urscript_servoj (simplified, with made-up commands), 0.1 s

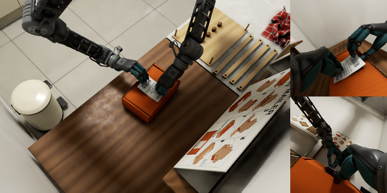R joints -33 30 -55 77 36 75 -29, 136 -107 103, 81 33 -49, 46 18 87, 23, tips 15 24 125, 21 62 125, 5 62 125, -12 63 122. L joints -17 19 -47 102 -143 32 140, 208 -74 87, -1 -28 -96, -38 89 -26, 0, tips 14 -46 123, 23 -49 125, 4 -50 124, -12 -51 121. Torso joints 591. Base. Camera 580 -443 1079, -34 27 -90, 53 84 5
right: servoj([-0.5684, 0.5230, -0.9571, 1.3481, 0.6256, 1.3137, -0.5134])
right: rq_move(194)
right: set_thumb([0.015, 0.024, 0.125])
right: set_index([0.021, 0.062, 0.125])
right: set_middle([0.005, 0.062, 0.125])
right: set_ring([-0.012, 0.063, 0.122])
left: servoj([-0.2980, 0.3376, -0.8208, 1.7814, -2.4946, 0.5634, 2.4521])
left: rq_move(255)
left: set_thumb([0.014, -0.046, 0.123])
left: set_index([0.023, -0.049, 0.125])
left: set_middle([0.004, -0.050, 0.124])
left: set_ring([-0.012, -0.051, 0.121])
set_torso([0.591])
set_base([0.000, 0.000, 0.0000])

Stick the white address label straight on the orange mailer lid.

right: servoj([-0.6123, 0.5668, -0.9746, 1.3643, 0.6312, 1.3660, -0.5228])
right: rq_move(154)
right: set_thumb([0.015, 0.016, 0.124])
right: set_index([0.021, 0.069, 0.125])
right: set_middle([0.005, 0.069, 0.125])
right: set_ring([-0.012, 0.069, 0.122])
left: servoj([-0.2949, 0.3393, -0.8223, 1.7701, -2.4890, 0.5599, 2.4477])
left: set_thumb([0.017, -0.063, 0.115])
left: set_index([0.020, -0.039, 0.120])
left: set_middle([0.005, -0.045, 0.122])
set_base([0.000, 0.000, -0.0001])
